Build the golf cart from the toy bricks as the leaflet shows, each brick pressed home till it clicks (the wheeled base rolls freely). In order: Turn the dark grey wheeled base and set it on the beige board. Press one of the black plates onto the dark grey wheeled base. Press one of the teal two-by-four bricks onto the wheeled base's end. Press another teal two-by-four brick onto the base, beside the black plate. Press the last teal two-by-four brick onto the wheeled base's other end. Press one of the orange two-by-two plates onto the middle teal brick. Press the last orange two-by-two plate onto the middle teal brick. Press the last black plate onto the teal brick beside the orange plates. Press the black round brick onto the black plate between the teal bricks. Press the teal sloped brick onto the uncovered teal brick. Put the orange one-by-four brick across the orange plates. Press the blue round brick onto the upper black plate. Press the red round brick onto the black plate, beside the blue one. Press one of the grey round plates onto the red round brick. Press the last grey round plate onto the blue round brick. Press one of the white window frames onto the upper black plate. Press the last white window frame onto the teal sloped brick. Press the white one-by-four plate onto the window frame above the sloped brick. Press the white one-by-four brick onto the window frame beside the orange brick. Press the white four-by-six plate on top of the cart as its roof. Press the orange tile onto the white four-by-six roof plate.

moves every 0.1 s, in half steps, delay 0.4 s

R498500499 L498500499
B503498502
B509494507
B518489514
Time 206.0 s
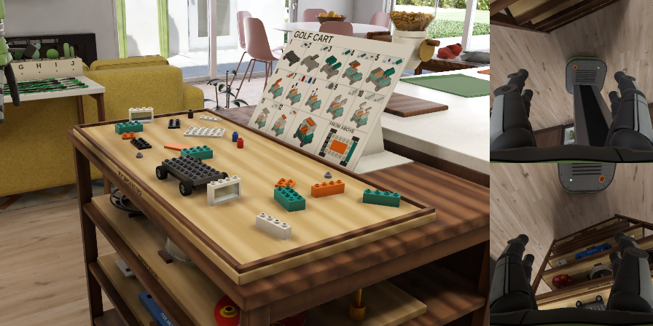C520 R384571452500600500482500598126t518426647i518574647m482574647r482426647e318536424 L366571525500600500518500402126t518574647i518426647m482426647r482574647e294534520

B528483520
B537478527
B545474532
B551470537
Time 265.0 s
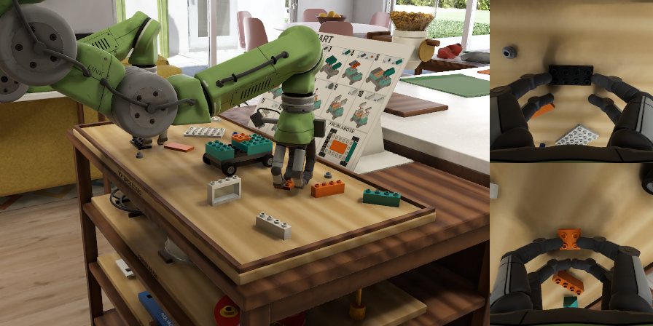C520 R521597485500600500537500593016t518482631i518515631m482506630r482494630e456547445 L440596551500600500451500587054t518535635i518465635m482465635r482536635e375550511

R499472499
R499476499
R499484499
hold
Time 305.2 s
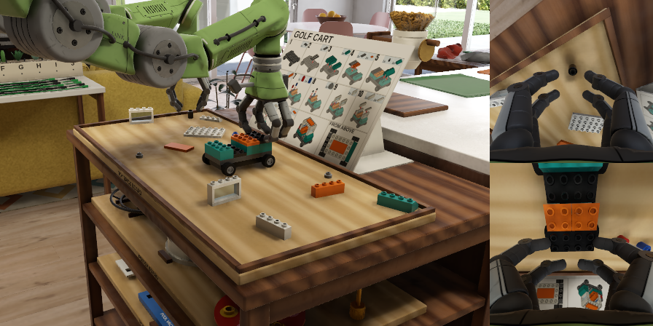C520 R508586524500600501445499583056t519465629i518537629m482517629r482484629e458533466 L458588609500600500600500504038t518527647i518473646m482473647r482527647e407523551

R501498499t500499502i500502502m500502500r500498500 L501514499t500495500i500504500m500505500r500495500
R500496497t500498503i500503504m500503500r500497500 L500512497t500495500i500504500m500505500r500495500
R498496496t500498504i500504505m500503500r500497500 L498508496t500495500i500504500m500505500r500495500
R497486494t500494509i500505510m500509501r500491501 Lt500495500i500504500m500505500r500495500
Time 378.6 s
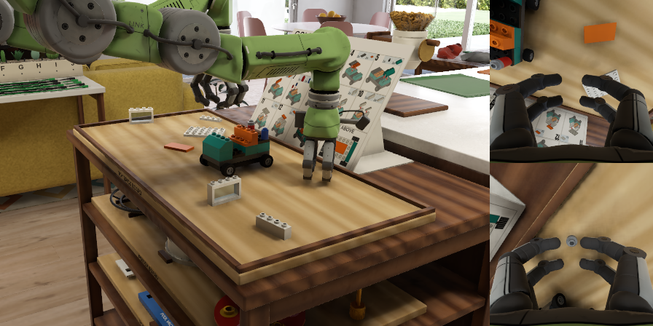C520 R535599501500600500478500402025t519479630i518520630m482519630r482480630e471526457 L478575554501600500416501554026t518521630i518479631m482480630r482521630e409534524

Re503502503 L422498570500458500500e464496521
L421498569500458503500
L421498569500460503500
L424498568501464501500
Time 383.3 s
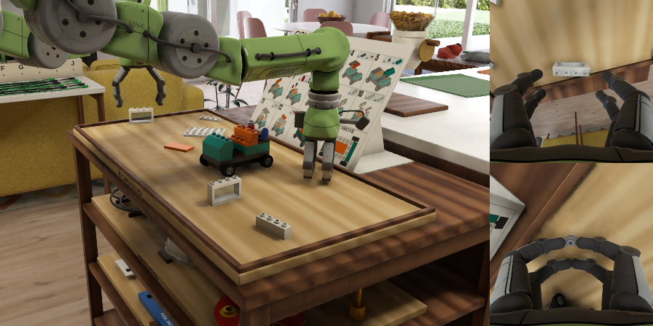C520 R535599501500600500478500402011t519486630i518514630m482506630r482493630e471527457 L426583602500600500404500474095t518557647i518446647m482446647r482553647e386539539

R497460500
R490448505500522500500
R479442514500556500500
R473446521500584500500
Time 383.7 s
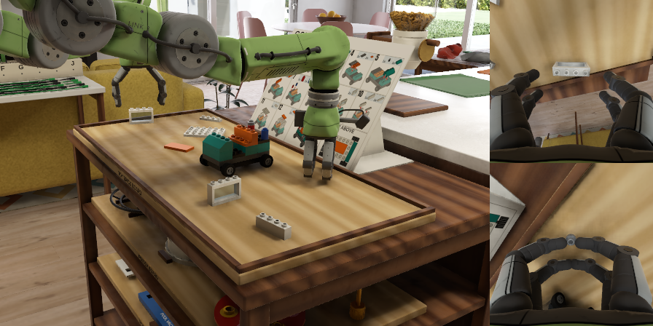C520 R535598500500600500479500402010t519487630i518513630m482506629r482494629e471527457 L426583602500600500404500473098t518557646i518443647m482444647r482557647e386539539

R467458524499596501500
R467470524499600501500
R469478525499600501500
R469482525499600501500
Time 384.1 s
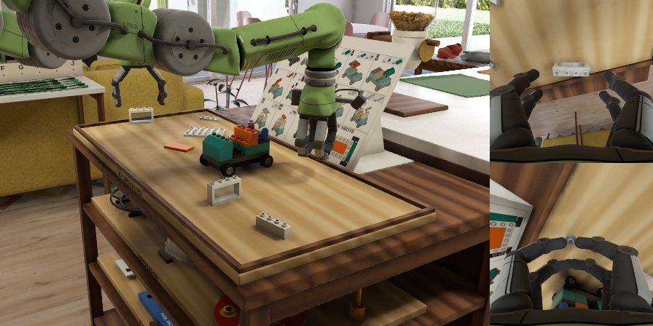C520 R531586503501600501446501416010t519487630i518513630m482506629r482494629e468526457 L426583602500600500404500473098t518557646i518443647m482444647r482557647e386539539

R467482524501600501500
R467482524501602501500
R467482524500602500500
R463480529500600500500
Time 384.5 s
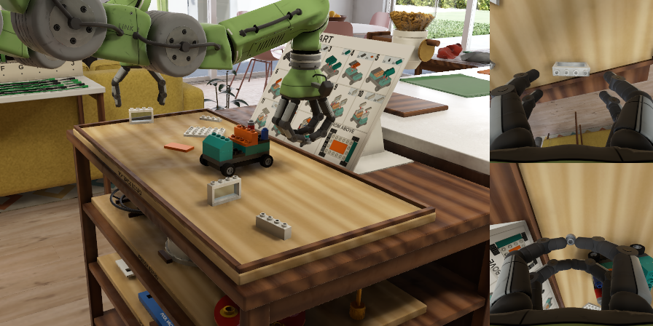C520 R525580509500600500403500474010t519487630i518513630m482506629r482494629e465527460 L426583603500600500404500474098t518557646i518443647m482444647r482557647e386539539

R459480530500600500500
R462488530500584503500
R470498524501554501500
R481504512501528501500
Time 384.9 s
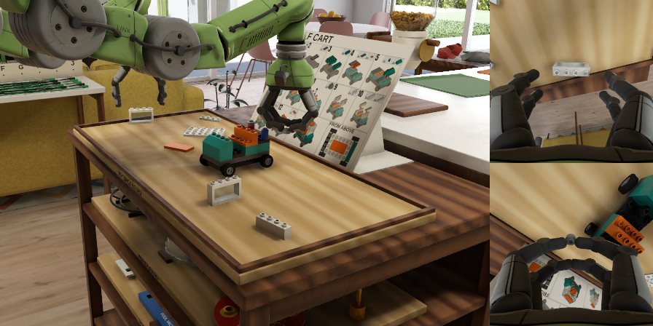C520 R519577514501600500408501538010t519487630i518513630m482506629r482494629e463529462 L426583602500600500404500474098t518557646i518443647m482444647r482557647e386539539

R492504503
R497500497
hold
R498498496500500500500
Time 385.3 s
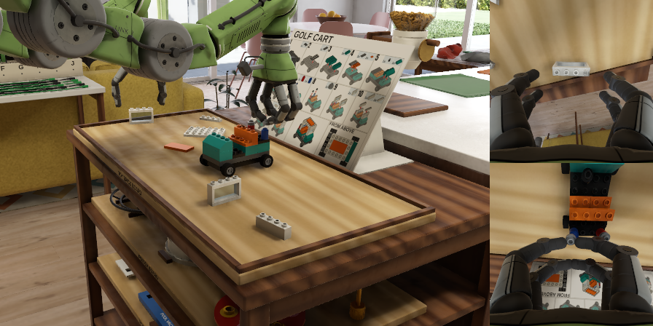C520 R512576521500600500439500579010t519487630i518513630m482506629r482494629e460530465 L426583603500600500404500474098t518557646i518443647m482444647r482557647e386539539

hold
R499498499
hold
hold
hold
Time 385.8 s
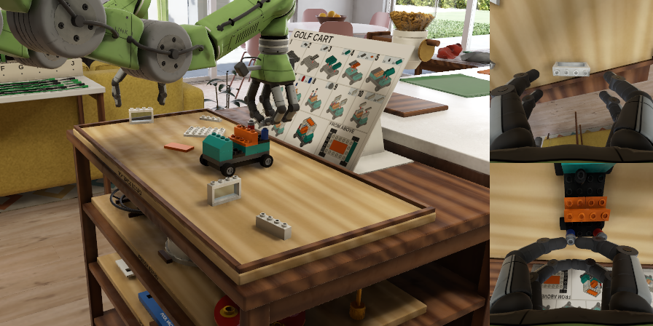C520 R511576521500600500441500580010t519487630i518513630m482506629r482494629e459531466 L426583602500600500404500474098t518557646i518443647m482444647r482557647e386539539

R501500496 L500508497500498500500t500491500i500505500m500505500r500495500
R503504497500502500500 L499518499
R504506496 L499522499t500493500i500505500m500505500r500495500
R501504496 L499520499t500499500i500505500m500505500r500495500
R497502497 L500516497i500505500m500505500r500495500
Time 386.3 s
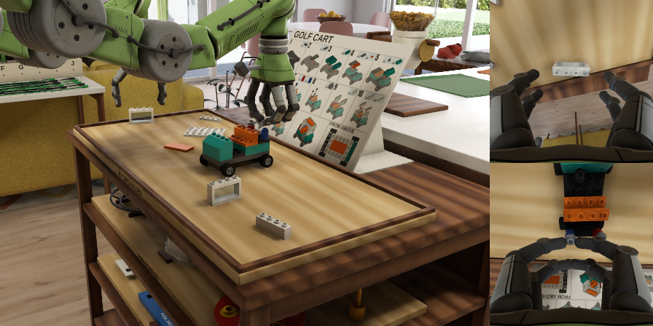C520 R511576521500600500440500580010t519487630i518513630m482506629r482494629e459531466 L426583603500600500404500473098t518557646i518443647m482444647r482557647e386539539

R496502499 L500512497i500505500r500495500
L500506497t500498500
R500502497 Lt500500501i500503500m500503500r500497500
R498506496 Lt500495500i500509500m500509500r500491500
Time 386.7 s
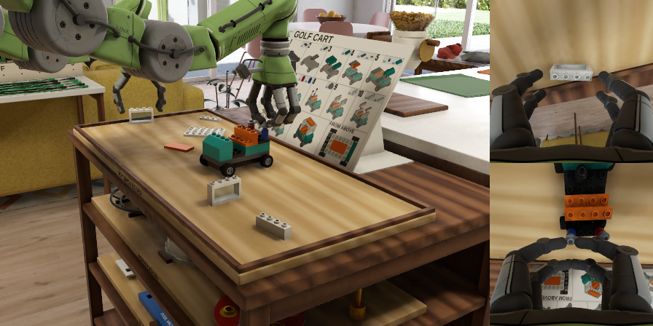C520 R512577521500600500441500581010t519487630i518513630m482506629r482494629e460531466 L426588603500600499404500473084t518549646i518449646m482450647r482551646e386541539

R498508496 Lt500501500i500501500m500501500r500499500
Lt500499500i500498500m500498500r500502500
hold
hold
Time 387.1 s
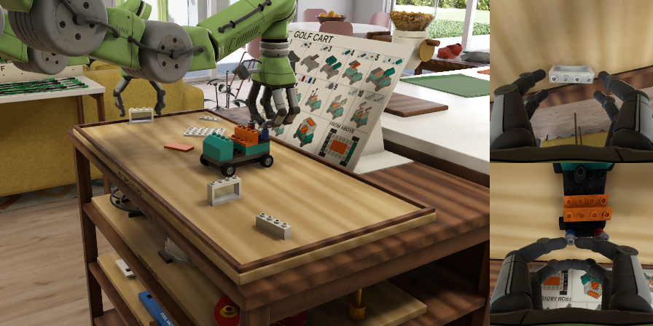C520 R512578521500600500441500581010t519487630i518513630m482506629r482494629e460531466 L426590603500600500404500473079t518549647i518453646m482453647r482547646e386542538

Li500499500r500501500
hold
hold
R498504496
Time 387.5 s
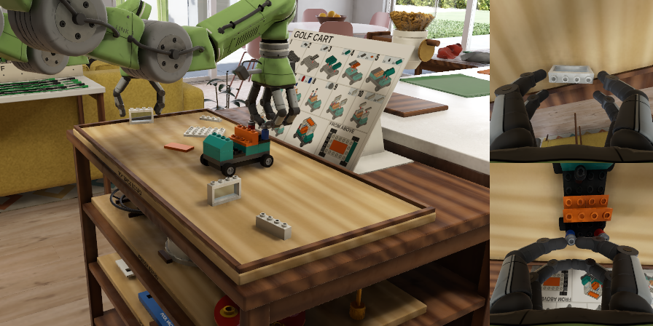C520 R512578521500600500441500581010t519487630i518513630m482506629r482494629e460531466 L426590603500600500404500473078t518547647i518453646m482453647r482547647e386542538

R498500496
R498494496
R498486496
R498484496
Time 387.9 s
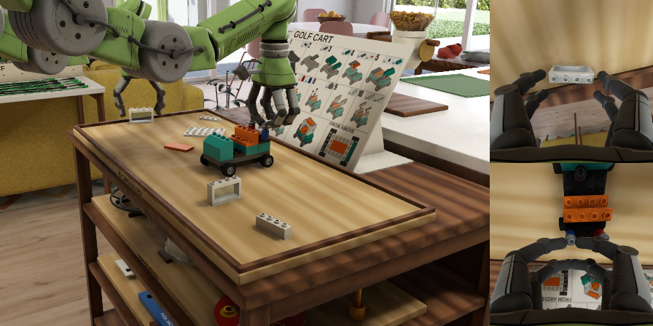C520 R512578521500600500441500581010t519487630i518513630m482506629r482494629e460531466 L426590603500600500404500473078t518547647i518453646m482453647r482547647e386542538

Rt500505498i500490494
hold
R500498497
hold
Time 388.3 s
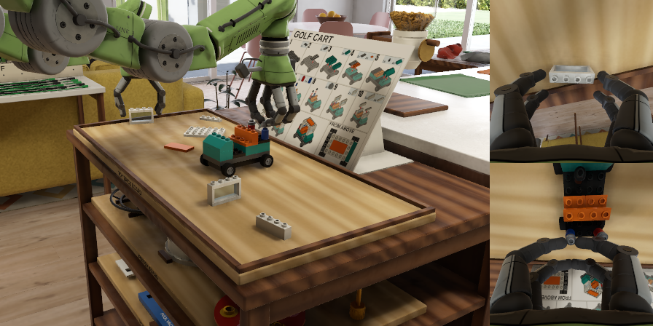C520 R512576521500600500441500581010t519487630i518513631m482506629r482494629e460531466 L426590603500600500404500473078t518547647i518453646m482453647r482547647e386542538

R500498497
hold
hold
Rt500507496
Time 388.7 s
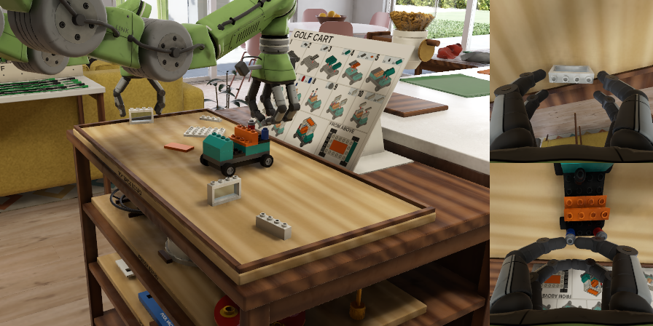C520 R512576521500600500441500581010t519486631i518512630m482506629r482494629e460530466 L426590603500600500404500473078t518547647i518453646m482453647r482547647e386542538

hold
R500500497
R499504499
R500506497
R501506496
R500504497
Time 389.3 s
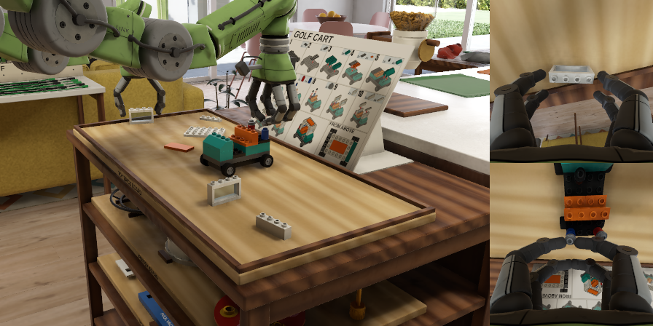C520 R512576521500600500441500581010t519486631i518512630m482506629r482494629e460530466 L426590603500600500404500473078t518547647i518453646m482453647r482547647e386542538

R496502499
R496500499
R497502497
R498504496i500492496
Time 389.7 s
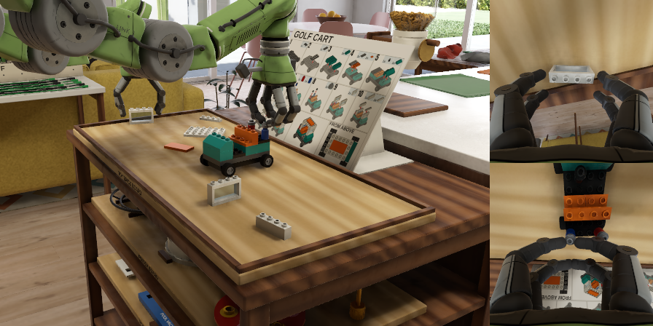C520 R512577521500600500441500581010t519486631i518512630m482506629r482494629e460531466 L426590603500600500404500473078t518547647i518453646m482453647r482547647e386542538

R498508496 L499498499
hold
R500504497
hold
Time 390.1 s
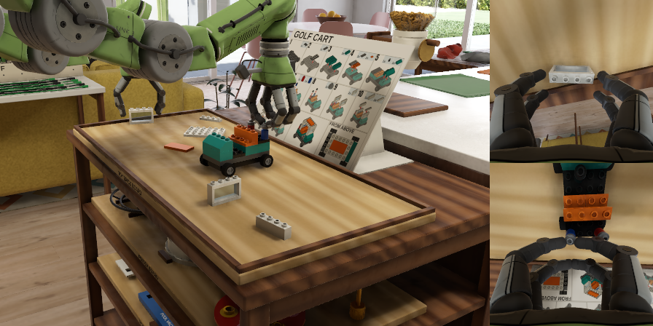C520 R512578521500600500441500581010t519486631i518512630m482506629r482494629e460531466 L426590603500600500404500473078t518547647i518453646m482453647r482547647e386542538

hold
R498498496t500505497i500493497m500494497r500506497 Lt500497500i500503500m500503500r500497500
R500494497t500502499i500498499m500498499r500502499 L500500497t500492500i500509500m500508500r500491500
Rt500499500i500501500m500501500r500499500 Lt500488500i500512500m500512500r500488500
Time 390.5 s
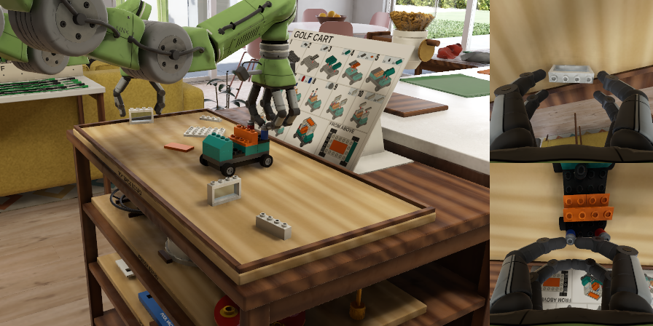C520 R512579521500600500441500581010t519487631i518512630m482506629r482494629e460531466 L426590603500600500404500473078t518547647i518453646m482453647r482547647e386542538

Rt500498500 Lt500489500i500512500m500512500r500488500
R497496497t500497500i500502500m500502500r500498500 Lt500488500i500512500m500512500r500488500
R497496497t500495500i500506500m500508500r500492500 L498496496t500501500i500499500m500512500r500488500
R498490496t500492500i500509500m500513500r500487500 L498484496t500494499i500509499m500507499r500493499
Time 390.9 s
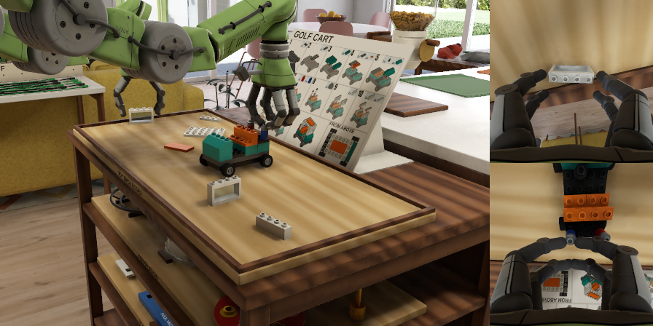C520 R512578521500600500441500581010t519487631i518512630m482506630r482494630e460531466 L426590603500600500404500473073t518544647i518456646m482456647r482544647e386542538

R498484496t500495500i500507501m500512501r500488501 L499472499t500481495i500529493m500522493r500479493
R500486497 L499468499t500468490i500544484m500534484r500466484
Ri500501500 L500470497t500466488i500548481m500535483r500465483
L500480497t500462486i500551478m500524487r500475487
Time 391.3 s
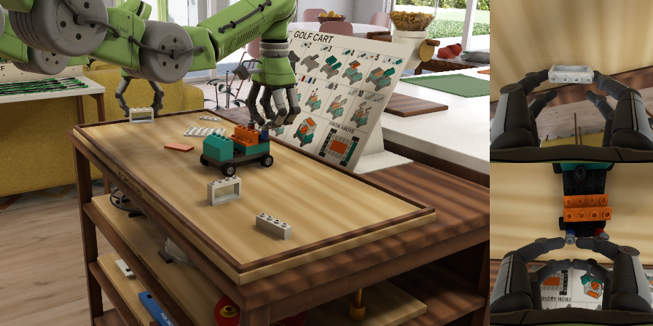C520 R511578521500600500441500581017t519483631i518516630m482511630r482489630e460531466 L426589603500600500404500473061t518538647i518461647m482471647r482528647e385541538

Lm500516493r500484493
Lt500463487
Lm500516492r500484492
R498500493501500499500
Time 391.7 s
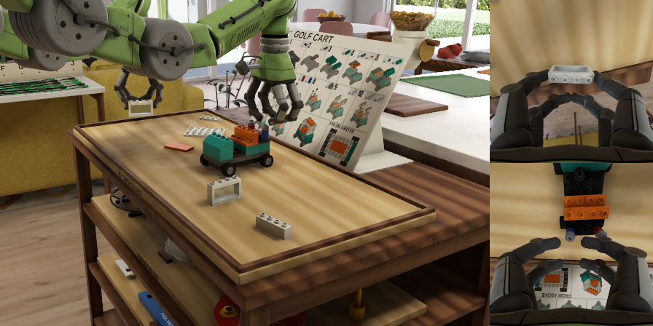C520 R512576521500600500441500581026t519478631i518521631m482520631r482480631e460530466 L426583603500600500404500473057t518535646i518463647m482495638r482505638e386539539

R492500476505500491500
R486502460509500487500
R481502450512500484500
R482502451512498484500
R487504469507498490500
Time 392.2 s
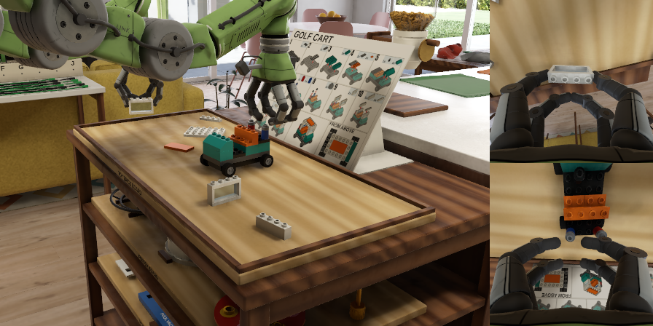C520 R512576521500600500441500581026t519479631i518521630m482520631r482479631e460531466 L426583603500600500404500473057t518535646i518462646m482495639r482505639e386539539

R495506487
R500514497
R499520499
R496522496
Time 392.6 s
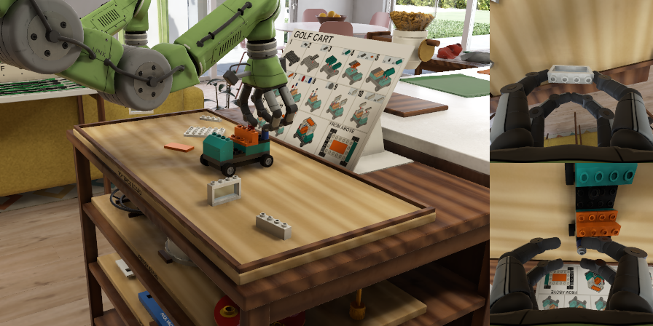C520 R508576512512599509440500580026t519479631i518521630m482520631r482479631e450543454 L426583603500600500404500473056t518535646i518462646m482495639r482505639e386539539

R494526492i500501501m500502502
Rm500503503
R500522492i500503503m500504504
R504512496i500503504m500504505
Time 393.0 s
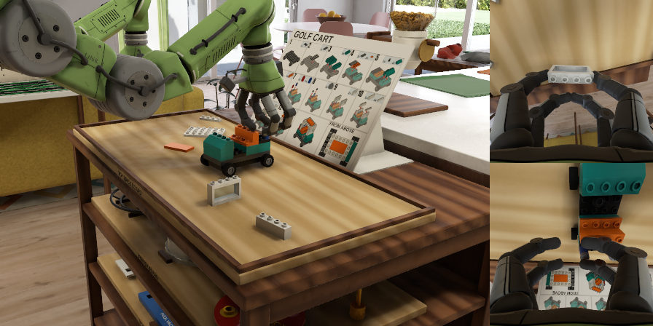C520 R508578512513599510440500580025t519479631i518520629m482519628r482479631e449544454 L426583603500600500404500473056t518535646i518462646m482495639r482505639e386539539

R506502497i500503505m500505506
R503496497
R498492496i500503503
hold
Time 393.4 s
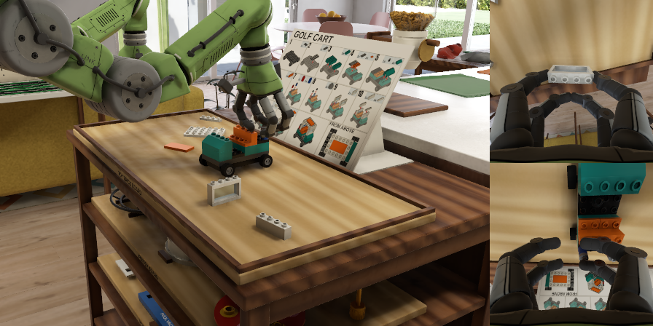C520 R507578512513599511440499580025t519478631i518519628m482519627r482479631e449544453 L425583603500600500404500473056t518535646i518462646m482495639r482505639e386539539

Ri500501500m500503502
R499498499i500499498
Ri500498498m500502501
Rm500501500
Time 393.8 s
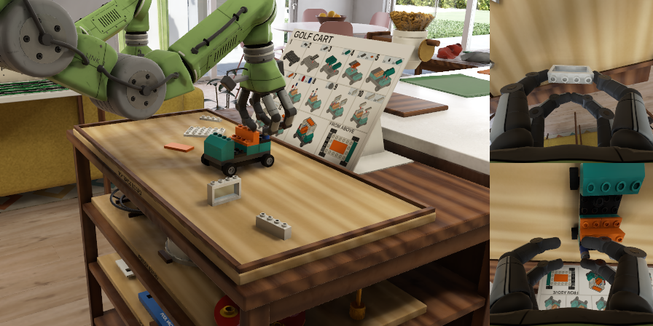C520 R508577511512599509441500580028t519478631i518522633m482522632r482479631e450543454 L426583603500600500404500473056t518535646i518462646m482495639r482505639e386539539

hold
Rm500500499
hold
hold
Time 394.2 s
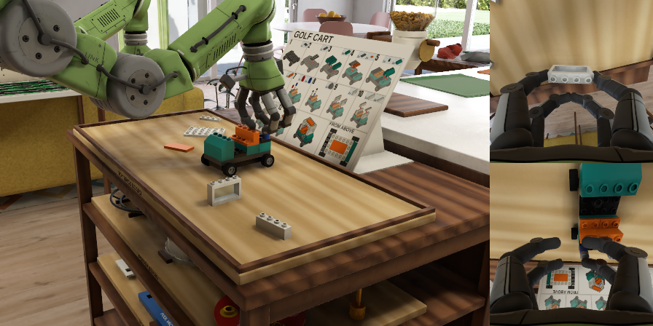C520 R508577512513599509440500580027t519478631i518522631m482523633r482479631e450543454 L426583603500600500404500473056t518535646i518462646m482495639r482505639e386539539

R498496496m500499499 L505480491
R498492496 L515464481500504500500
R497480492500504500500m500499499 L536462460500512500500
R493468480500510500500m500499499 L555470440500518500500
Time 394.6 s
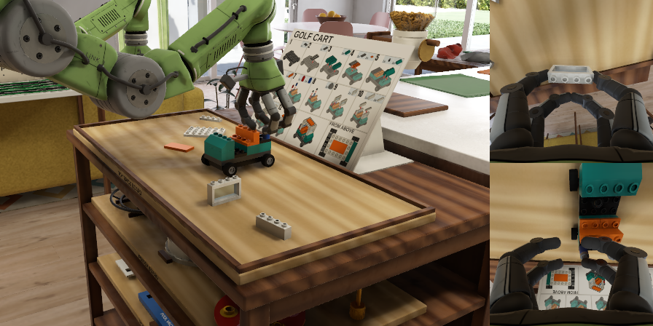C520 R508577512513599509440500580027t519479631i518521631m482523632r482479631e450543454 L426583603500600500404500473056t518535646i518462646m482495639r482505639e386539539

R484470455500530503500 L566478428500524500500
R476484429499554504500 L569484425500528500500
R471496416498574509500 L570486426500530500500
R470502418498586511500 L570486426500532500500
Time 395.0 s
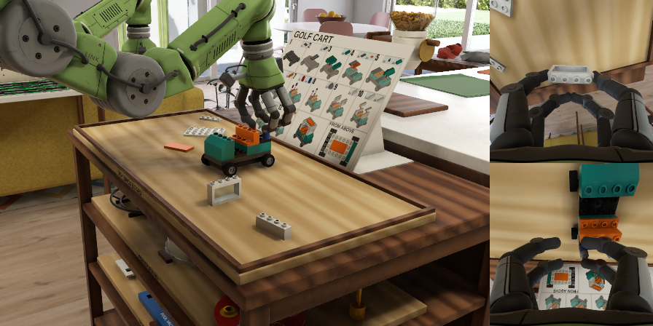C520 R508575511513599509441500581027t519478631i518521631m482522631r482479631e450542454 L429578599500600500403500476056t518535646i518462646m482495639r482505639e387537538

R471506419498590511500 L572486425499536499500
R472508421499590510500 L570486426499538499500
R471508419500592511500 L570486426500538500500
R470508418502590510500 L569486425500538500500
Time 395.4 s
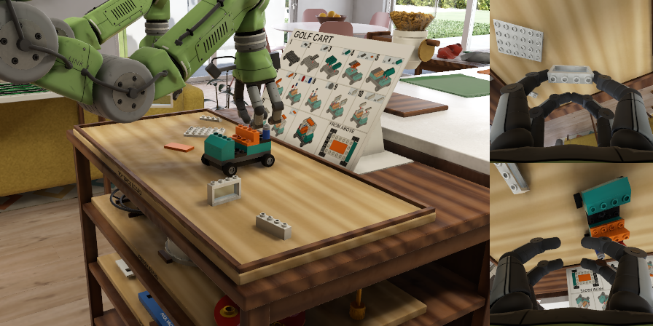C520 R503571496511599503481499598027t519479631i518521631m482521630r482479631e444543446 L446574582500600501400500499056t518535646i518462646m482495639r482505639e394535530

R469512415503582508500 L569486425499540499500
R470516421505570507500 L569486428499540499500
R478522442502546504500 L570486426500538497500e540466480
R487524467500524503500 L570486426500538497500
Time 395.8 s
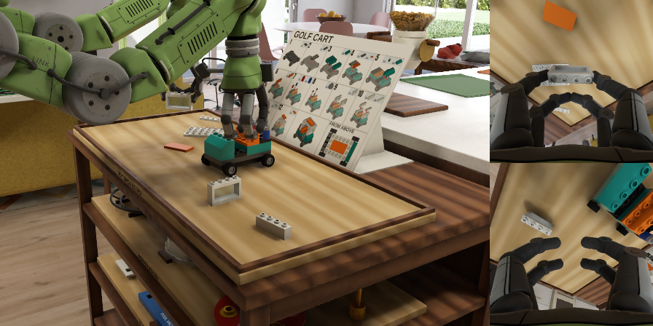C520 R498573482505600499537499593027t519479631i518521631m482521630r482479631e439541438 L460572569499600500403499523056t518535646i518462646m482495639r482505639e399533527

R494518486 L569486428500536497500
R497508494 L569488428499534499500
L571486429499532499500
L569486428500530497500
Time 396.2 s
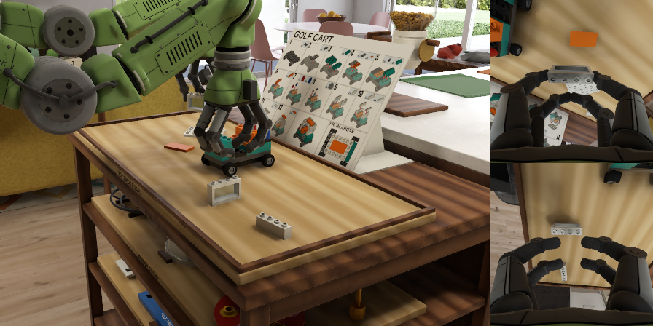C520 R492576466501600501578499563027t519479631i518521631m482521630r482479631e430543428 L477569551499600500415499552056t518535646i518462646m482495639r482505639e410526521

L565488429500524497500
L559492435500520497500
L543502453499512499500
L524512473499506499500
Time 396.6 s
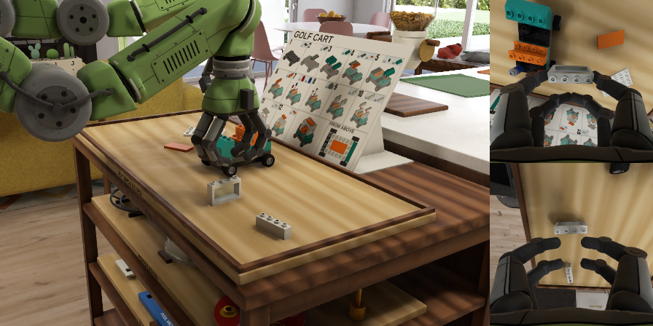C520 R491578464500600500579500561027t519479631i518521631m482521630r482479631e429543427 L490567537499600500429499570056t518535646i518462646m482495639r482505639e418522518

L508510491
L500502500500500497500
hold
hold
